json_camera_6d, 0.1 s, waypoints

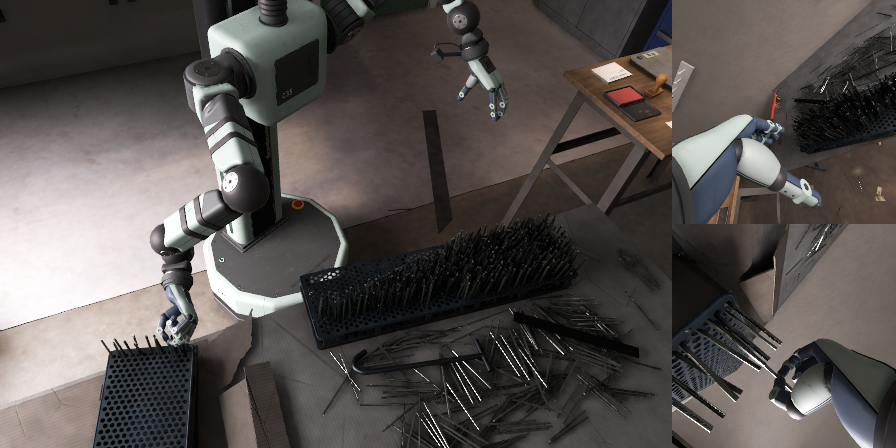R -350 244 1086, -49 79 -38, 87 39 -30, 0, tips 14 32 90, 16 45 92, 6 37 56, -8 35 50. L 332 -274 1236, -4 65 76, -73 -54 42, 81, tips 13 10 103, 18 -89 104, 3 -89 105, -11 -90 102. Base. Camera 1161, 4 -65 -76
{"right": {"position": [-0.350, 0.244, 1.086], "rotation": [0.086, 0.474, 0.876, 0.869, 0.394, -0.299], "gripper": 0.000, "thumb": [0.014, 0.032, 0.090], "index": [0.016, 0.045, 0.092], "middle": [0.006, 0.037, 0.056], "ring": [-0.008, 0.035, 0.050]}, "left": {"position": [0.332, -0.274, 1.236], "rotation": [-0.679, 0.543, -0.494, -0.733, -0.538, 0.417], "gripper": 0.081, "thumb": [0.013, 0.010, 0.103], "index": [0.018, -0.089, 0.104], "middle": [0.003, -0.089, 0.105], "ring": [-0.011, -0.090, 0.102]}, "base": [0.000, 0.000, 0.000]}

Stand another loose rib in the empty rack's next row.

{"right": {"position": [-0.350, 0.248, 1.090], "rotation": [0.094, 0.465, 0.880, 0.870, 0.392, -0.300], "gripper": 0.000, "thumb": [0.016, 0.037, 0.088], "index": [0.016, 0.042, 0.090], "middle": [0.006, 0.037, 0.056], "ring": [-0.008, 0.034, 0.050]}, "left": {"position": [0.331, -0.274, 1.235], "rotation": [-0.679, 0.543, -0.494, -0.733, -0.537, 0.417], "gripper": 0.081, "thumb": [0.013, 0.010, 0.103], "index": [0.018, -0.089, 0.104], "middle": [0.003, -0.089, 0.105], "ring": [-0.011, -0.090, 0.102]}, "base": [0.000, 0.001, -0.001]}
